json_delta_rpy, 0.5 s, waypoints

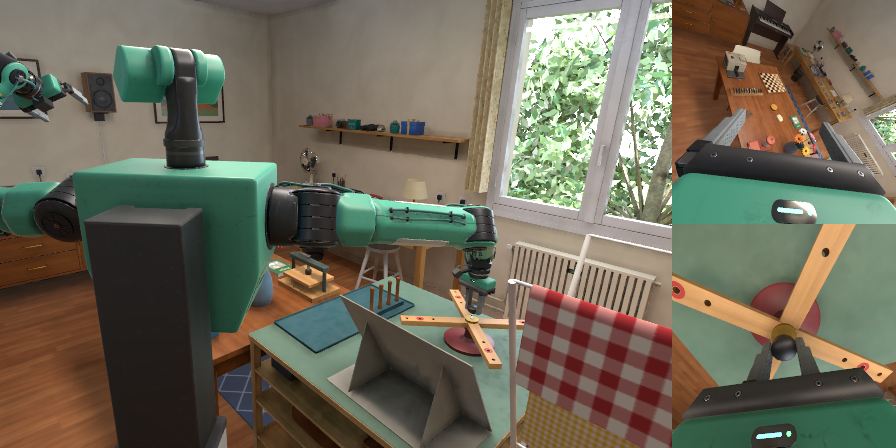R 529 -753 133, 1 0 -100, 82 58 0, 34. L 467 514 747, 90 0 -44, 19 -89 41, 110. Base. Camera -722 -315 786, 96 3 -29, 4 -100 3

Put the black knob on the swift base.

{"right": {"position": {"x": 0.9, "y": 0.7, "z": -15.3}, "grip": 0.22}, "left": {"position": {"x": 0.0, "y": -0.1, "z": 0.1}, "rotation": {"roll": 0.0, "pitch": -0.1, "yaw": 0.0}}}
